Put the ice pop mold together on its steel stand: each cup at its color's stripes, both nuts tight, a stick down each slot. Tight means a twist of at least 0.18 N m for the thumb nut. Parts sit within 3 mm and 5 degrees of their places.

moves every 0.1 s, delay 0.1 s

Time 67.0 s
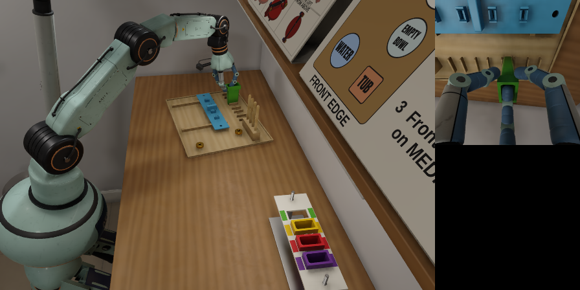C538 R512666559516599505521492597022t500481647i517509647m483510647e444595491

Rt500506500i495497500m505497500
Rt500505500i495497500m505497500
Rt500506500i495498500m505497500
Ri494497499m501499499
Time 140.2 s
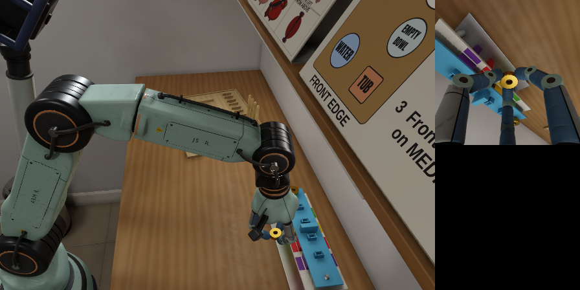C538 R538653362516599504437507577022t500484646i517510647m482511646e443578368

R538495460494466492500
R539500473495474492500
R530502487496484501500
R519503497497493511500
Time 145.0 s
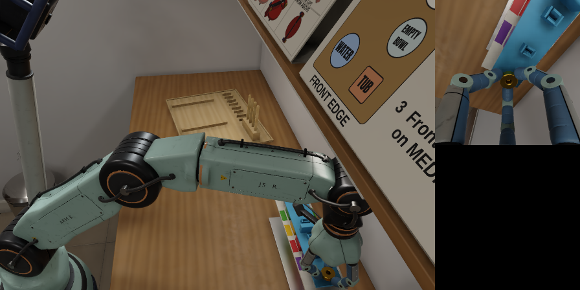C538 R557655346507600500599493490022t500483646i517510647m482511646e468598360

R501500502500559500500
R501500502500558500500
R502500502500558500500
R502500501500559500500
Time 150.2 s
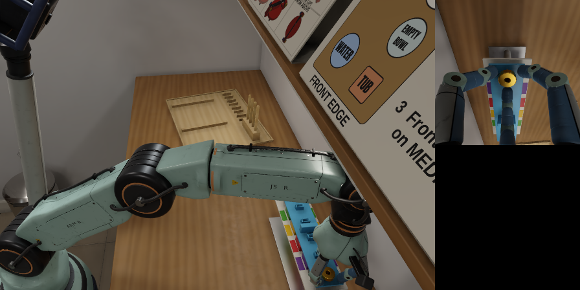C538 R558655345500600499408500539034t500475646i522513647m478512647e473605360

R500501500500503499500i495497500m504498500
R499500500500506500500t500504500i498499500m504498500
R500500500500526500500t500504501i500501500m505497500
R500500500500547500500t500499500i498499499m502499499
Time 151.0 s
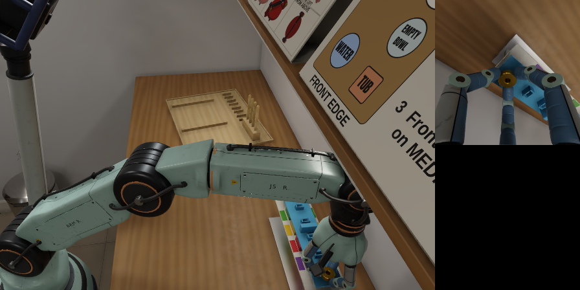C538 R558655346500600499490501600022t500480646i517509646m484510646e473605360

R500499499500558500500
R500499500500558500500
R500499500500558500500
R500499499500558500500
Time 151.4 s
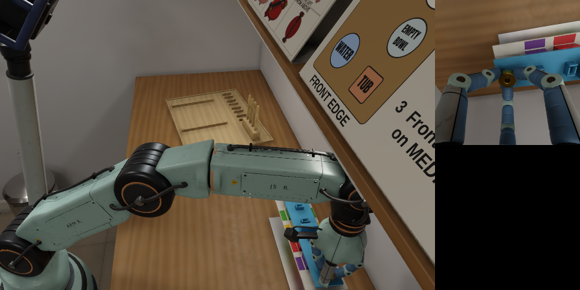C538 R558655345500600499570501571022t500480646i517509646m484510646e473605360

R500499499500559499500
R500499500500559499500
R500499500500559500500
R500499500500558500500
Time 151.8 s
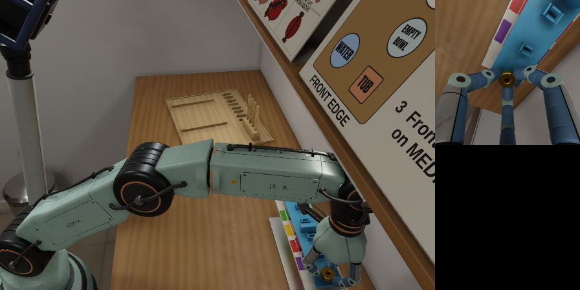C538 R558655345500600499600500500022t500480646i517509646m484510646e473605360

R500499500500558500500
R500499500500559500500
R500499500500558499500
R500499500500558499500
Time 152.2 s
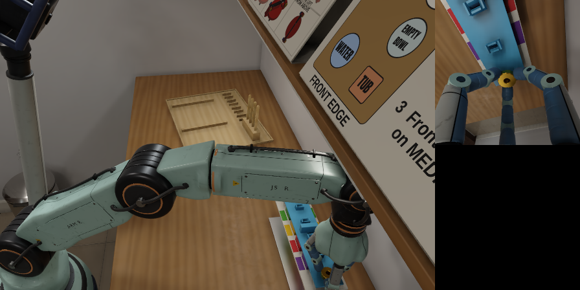C538 R558656345500600499554499416022t500480646i516509646m483509646e473605360

R500499500500558500500
R500500500500559500500
R500499500500559500500
R500499500500558500500t500510495i488493494m512491493
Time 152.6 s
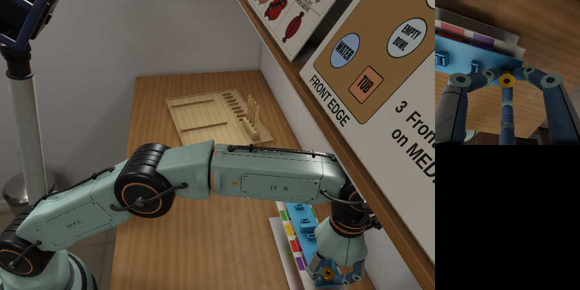C538 R558655345500600500469500405022t500480646i516509646m483509646e473605360

R500500500500558500500
R500499501500558499500
R500499500500558500500
R500499500500554500500
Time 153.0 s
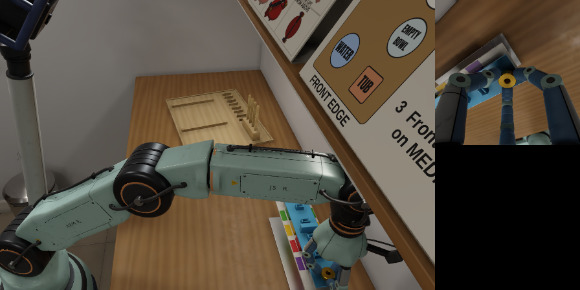C538 R558656345500600500407500464022t500481646i516509646m483509646e473605360

R501499500500534500500
hold
R501499500500502500500
hold
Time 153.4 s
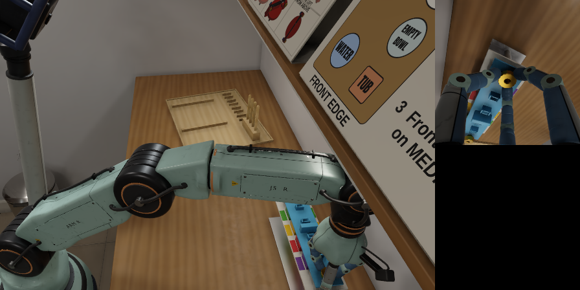C538 R558656345500600500400500494022t500481645i516510646m483509646e473605360

hold
R500499500500498500500t500507497i492493495m510493495
R500499500500493500500t500502499i497498499m503498499
R501499500500473500500t500499500i501501500m499501500
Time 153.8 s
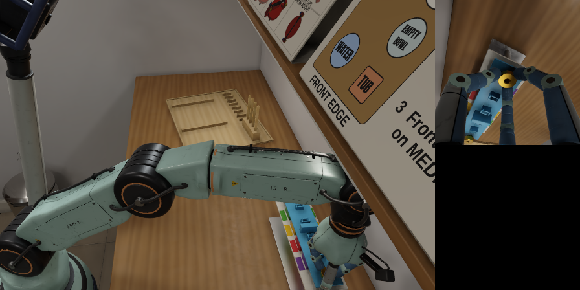C538 R558656345500600500401500490023t500480646i516510646m483509646e473605360

R501499500500453500500t500497500i503502500m497502500
R500500501500443500500t500497500
R500501500500442500500
R500500500500441500500i503501500m499501500
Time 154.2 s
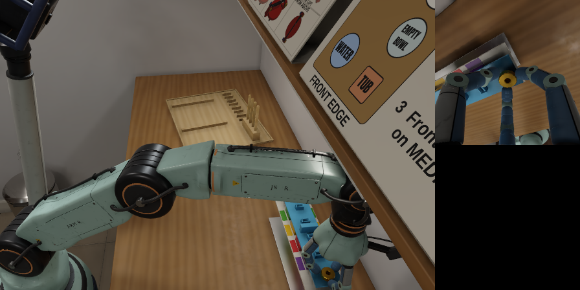C538 R558655345500600499437499422029t500477646i519512646m480511646e473605360

R500500500500441500500t500499500m499501500
R500500500500442500500t500498501m499501500
R500500500500441500500
R500500500500441500500i501500500
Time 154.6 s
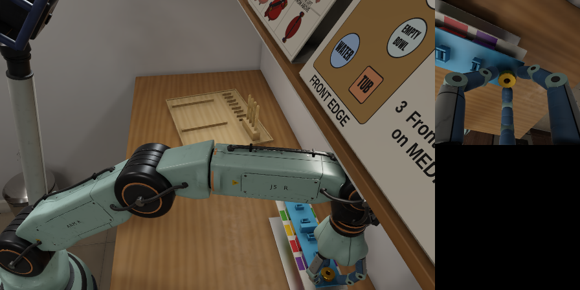C538 R558655345500600499510499401032t500476646i521513646m479512646e473605360

R500500500500441500500
R500500500500441501500
R500500500500441501500
R500500500500442500500
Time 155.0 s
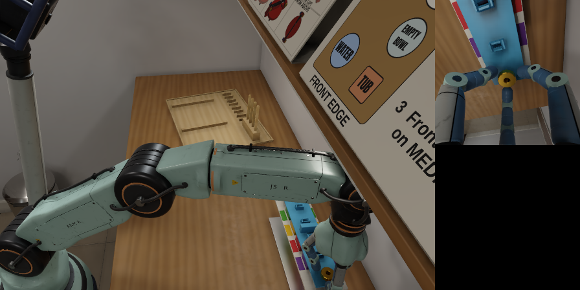C538 R558655345500600499590500456033t500475647i522512646m479512646e473605360

R499500500500442500500
R499499500500441500500
R500500500500441500500
R500500500500442501500
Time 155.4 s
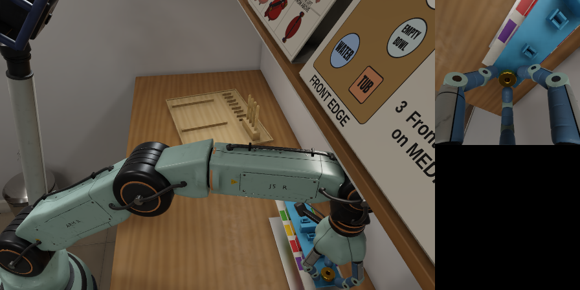C538 R558655345501600499591500542033t500475647i522512646m479512646e473604360

R500500500500441501500
R500500500500441500500
R500500500500442500500
R500500500500441500500
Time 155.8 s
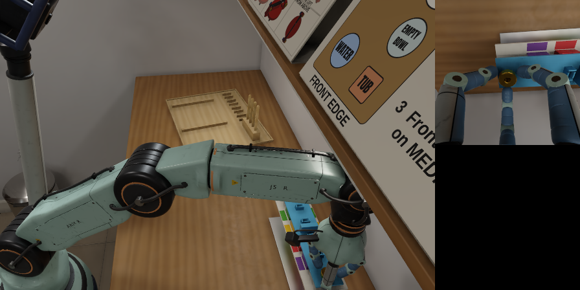C538 R558655345500600499535500594033t500475647i522512646m479512646e473605360

R501500500500442500500
R500499500500442500500
R500500500500441500500
R500500500500441500500
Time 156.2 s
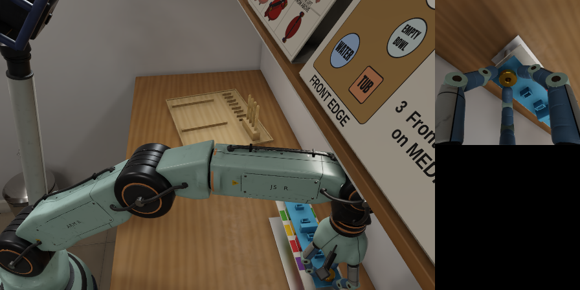C538 R558655345500600500449500586033t500475647i522512646m479512646e473605360

R500500500499446500500
R500500501499467500500
R500500501500488500500
R500500500
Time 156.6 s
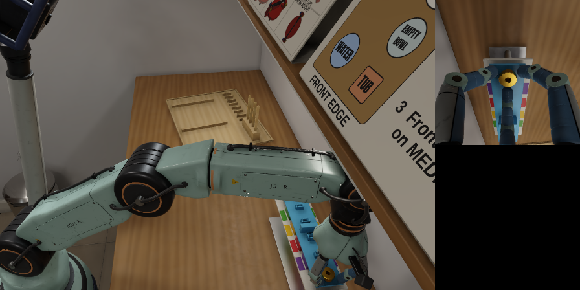C538 R558655346500600499408501539033t500475647i522512646m479512646e473605360

hold
Rt500505500i496498500m504498500
R500500499500501500500
R500500499501502500500t500505500i496498500m504498500
